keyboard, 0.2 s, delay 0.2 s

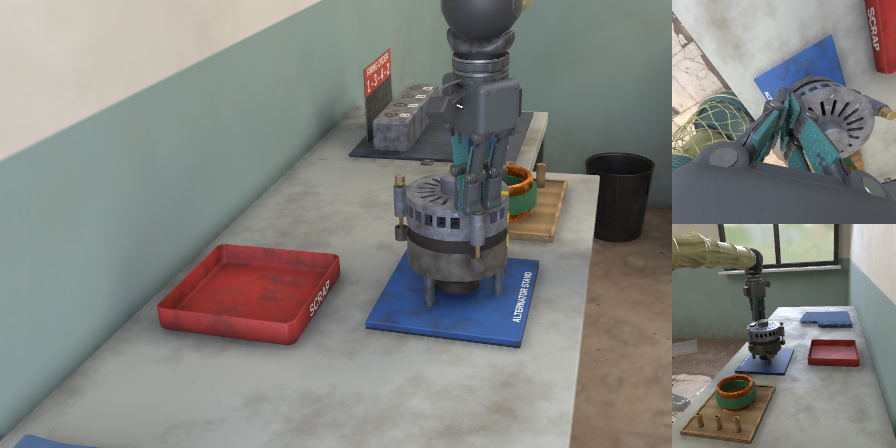R 148 376 885, -1 100 1, -44 -1 90, 3. Camera 1318, -3 41 91, 100 6 0

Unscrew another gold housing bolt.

> s1 q23 x3
